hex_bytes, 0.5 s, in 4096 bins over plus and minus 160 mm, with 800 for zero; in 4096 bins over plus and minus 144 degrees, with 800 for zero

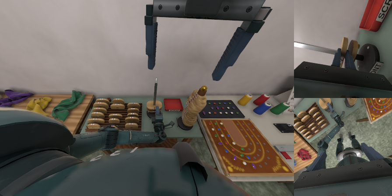R 67 92 170, 0 100 0, 95 0 -32, 110. L 75 574 443, -2 -1 100, 0 100 1, 14. Base. Head 18 46. Camera 1432, 0 72 69, 100 0 0

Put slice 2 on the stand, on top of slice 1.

8008008008008008000008047FF7F9800804800BD7800800800800800
